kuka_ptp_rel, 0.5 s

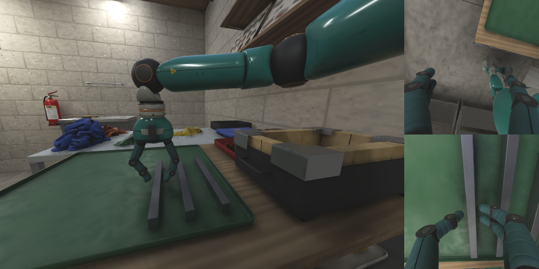R joints 96 43 -73 88 -95 86 -13, 523 -75 41, 0 0 -100, -19 -98 0, 28, tips 0 -23 146, 12 22 147, -12 22 147. L joints 112 114 -60 125 -56 107 -46, 301 364 303, 0 0 -100, 0 -100 0, 126, tips 0 75 145, 12 -74 147, -12 -74 147. Torso joints 438. Base. Head -26 12. Camera 188 -40 210, 88 -43 -20, -43 -90 0

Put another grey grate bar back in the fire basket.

R: PTP_REL {A1 -0.92, A2 -0.51, A3 -0.53, A4 -0.46, A5 -0.89, A6 -0.97, A7 -0.11}
R: GRIP(22.3)
R: SET_thumb({thumb_x 0.0, thumb_y 4.5, thumb_z 0.0})
R: SET_index({index_x 0.0, index_y -5.1, index_z 0.0})
R: SET_middle({middle_x 0.0, middle_y -3.7, middle_z -0.8})
